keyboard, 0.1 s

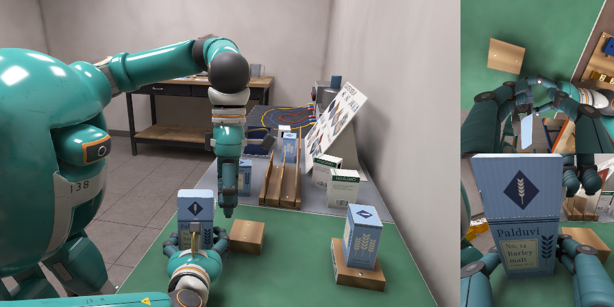R -50 370 511, 3 18 98, 100 -2 -3, 64, tips 0 -55 147, 12 26 150, -12 26 150. L 0 280 490, 0 99 -17, 2 -17 -99, 30, tips 0 24 146, 12 -23 146, -12 -23 147. Base. Camera 411, 0 35 94, 100 -1 0

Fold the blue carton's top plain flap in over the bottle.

R> x15 L> a7 f3
